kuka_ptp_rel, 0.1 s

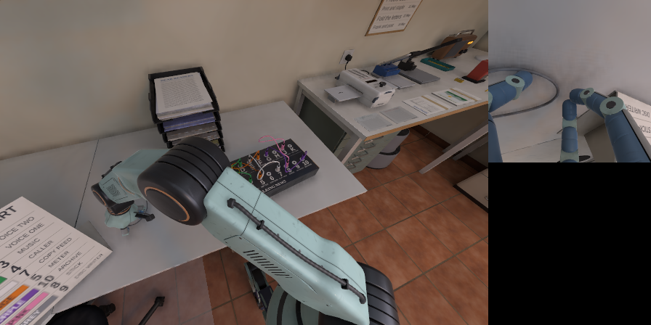R joints -47 46 77 11 34 -90, 383 539 760, 1 37 -93, -61 74 29, 33, tips 0 -56 145, 7 4 147, -8 4 147. Torso joints 150. Base. Camera 53 184 1393, 58 -21 -79, -34 -94 0

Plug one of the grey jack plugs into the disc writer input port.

PTP_REL {A1 -0.16, A2 -1.07, A3 2.17, A4 0.44, A5 -0.55, A6 -0.57}
GRIP(36.4)
SET_thumb({thumb_x 0.0, thumb_y -1.5, thumb_z 0.0})
